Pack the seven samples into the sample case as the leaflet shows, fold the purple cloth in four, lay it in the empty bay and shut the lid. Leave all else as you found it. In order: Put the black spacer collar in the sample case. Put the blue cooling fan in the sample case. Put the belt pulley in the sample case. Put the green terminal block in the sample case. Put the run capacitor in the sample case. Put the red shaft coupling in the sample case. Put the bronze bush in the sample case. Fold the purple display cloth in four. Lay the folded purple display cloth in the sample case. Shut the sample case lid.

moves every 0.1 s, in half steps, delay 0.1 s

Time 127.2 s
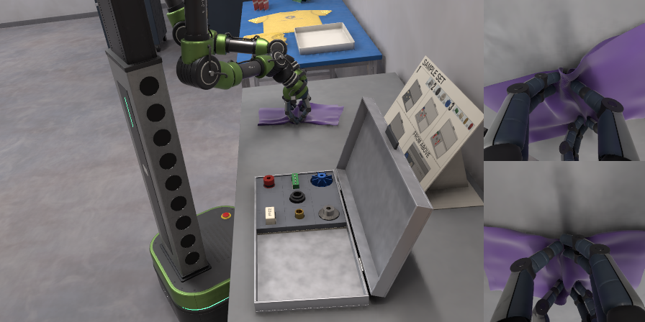C532 R531691621500600501401500511000t500489645i512502646m488503646e456612562 L534691646500600500580500441016t500517646i512487647m488481647e438611670

Lt500500499i500505500m500505500
Li500505500m500505500
Li500505500m500505500
Li500505500m500505500
Li500506500m500505500
Li500506500
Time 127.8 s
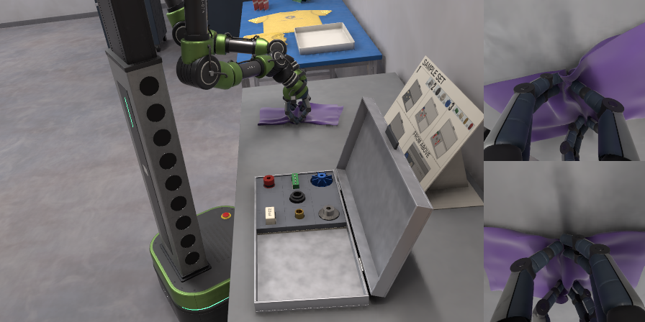C532 R531691621500600501401500511000t500489645i512502646m488503646e456612562 L534691646500600500581500441011t500518646i512493647m488487646e438611670

Lt500499500i500506499m500505500
Lt500499500i500505499m500505500
Li500501499m500505500
Lm500505500
Lm500505500
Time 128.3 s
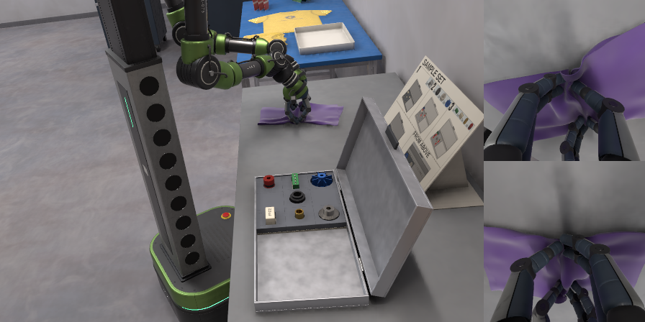C532 R531691621500600501401500511000t500489645i512502646m488503646e456612562 L534691646500600500581500441008t500519646i512496647m488493647e438611670

Lm500505500
Lt500489496i500508497m500507497
Lt500478490i500516492m500515492
Lt500471485i500522488m500520488
hold
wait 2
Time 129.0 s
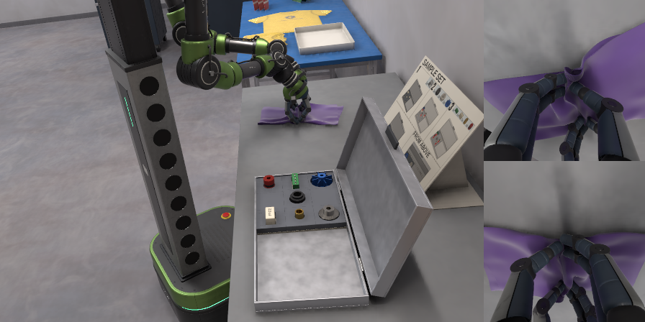C532 R531691621500600501401500511000t500489645i512502646m488503646e456612562 L534691646500600500581500441000t500515644i512498646m488498645e438611670

R497476498502500497500 L494474501499500494500
R496444499507500490500 L494442501497500486500
R497408501511500484500 L494406501494498477500
R498386503516498477500 L493386503492498473500
R499376504515496474500 L494376505493496471500
R501374506517494473500 L496374509492494470500
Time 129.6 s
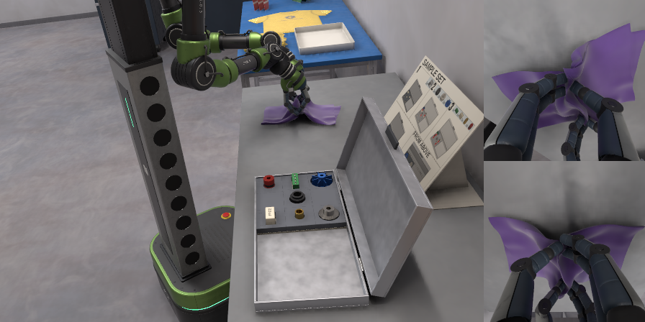C532 R531677621510599507401509510000t500490645i512502646m488502645e450609555 L534676646513599497580488442000t500515644i512498646m488498645e426613672

R506374512517492473500 L498376513492492470500m500517491
R511376515518490474500 L500378517492490470500
R517380524517484473500 L502380526490484472500
R523386533512478472500 L502386536489478473500
R531402546507472473500 L504402547488470475500
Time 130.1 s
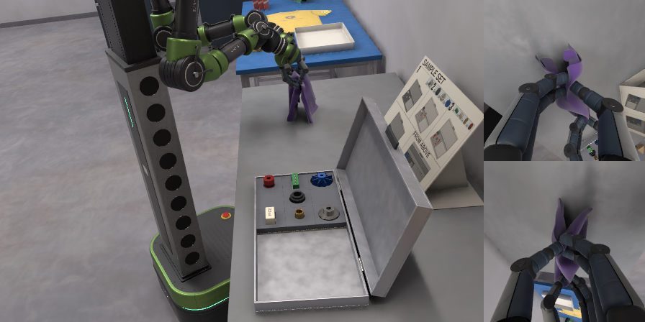C532 R534651624527594521404527505000t500490645i512502646m488502645e445606548 L534650649534594493580468449000t500515644i512498646m488498645e416614674

R537420555503468475500 L507418553488466479500
R537444555501468481500 L506444551487468486500
R533464547499472487500 L507464543491472492500
R521480529498482492500 L503482527493482495500
hold
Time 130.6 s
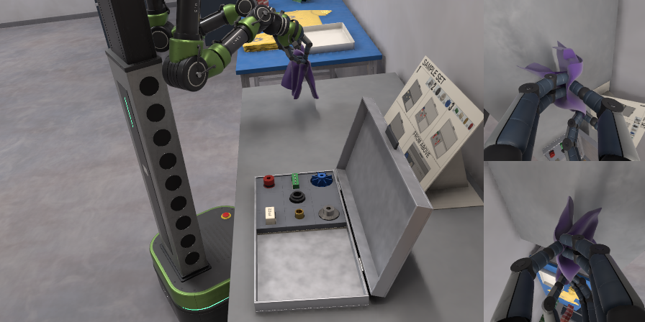C532 R541637634535589528409540487000t500490645i512502646m488502645e448608553 L536637658545589494584455469000t500515644i512498646m488498645e412613674

hold
hold
hold
hold
hold
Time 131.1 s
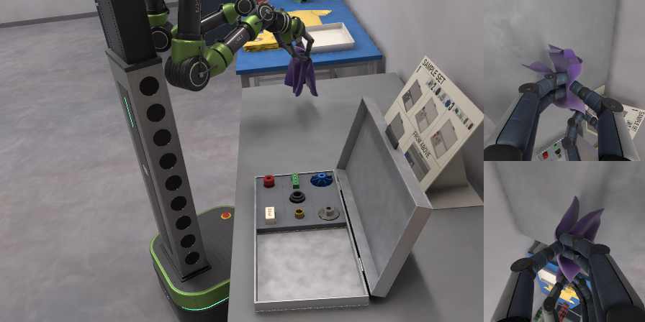C532 R542636636536589529411542483000t500490645i512502646m488502645e449609554 L536635660547588495584454473000t500515644i512498646m488498645e411613674

hold
hold
hold
B499499500
B497495499
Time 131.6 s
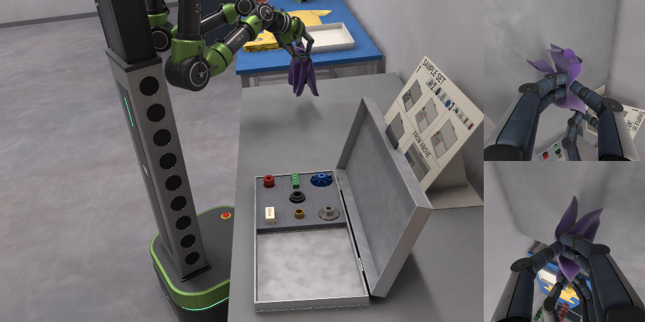C532 R542636636536589529411542483000t500490645i512502646m488502645e449609554 L536636660547588495584454473000t500515644i512498646m488498645e411613674

B493489497
B489483495
B485478494
B481472493
B478467492
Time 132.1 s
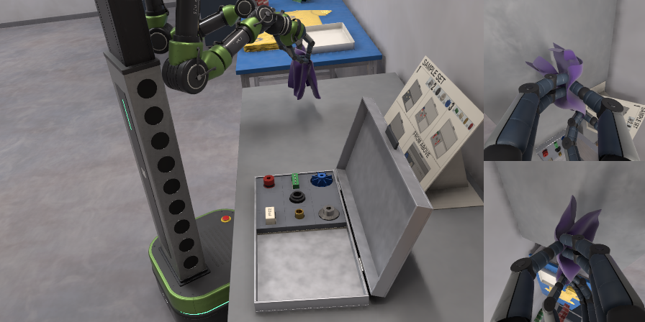C532 R541636626536589529410542485000t500490645i512502646m488502645e447608542 L536636650547588494584454471000t500515644i512498646m488498645e411613663

B475463490
B472459489
B469454488
B467450487
B464447486
